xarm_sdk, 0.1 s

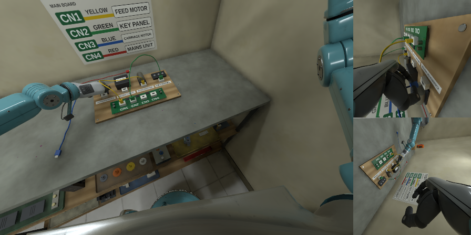R 658 -218 1172, 71 0 -71, 0 100 0, 16, tips 17 25 107, 17 68 108, 7 44 74. L 663 280 849, 74 15 -65, -25 97 -6, 3, tips 18 -33 107, 18 -57 109, 7 -45 62. Base. Camera 181 -11 1251, 56 -8 -83, -15 -99 0
right.set_servo_cartesian([658.2, -218.4, 1172.1, 180.0, 44.9, 179.9])
right.set_gripper_position(140)
right.move_thumb(16.8, 25.3, 106.5)
right.move_index(17.1, 68.3, 107.8)
right.move_middle(6.6, 44.0, 73.8)
left.set_servo_cartesian([662.6, 280.0, 849.1, -174.7, 49.0, -161.6])
left.set_gripper_position(24)
left.move_thumb(17.6, -33.4, 106.6)
left.move_index(18.3, -57.3, 108.8)
left.move_middle(6.7, -44.9, 61.9)
base.move(0.0, 0.0, 0.0)

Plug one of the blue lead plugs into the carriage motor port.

right.move_thumb(16.6, 25.2, 106.5)
right.move_index(17.2, 68.7, 107.7)
right.move_middle(6.6, 43.9, 73.1)
left.set_gripper_position(0)
left.move_thumb(18.3, -40.4, 103.5)
left.move_index(19.8, -49.2, 104.5)
left.move_middle(6.7, -44.9, 61.8)
base.move(-0.1, 0.2, 0.0)
